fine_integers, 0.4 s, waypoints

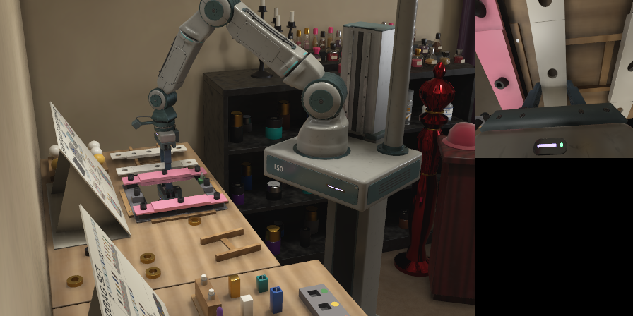R 268 -463 29, 0 0 -100, -45 -90 0, 49. Base. Camera 1373 959 760, -66 -65 -37, -70 71 0
26810,-46344,2927,30577,-7194,5,4893,0,0,0

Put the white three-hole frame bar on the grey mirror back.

30354,-44237,8927,28592,-13011,10,3893,-11,0,4
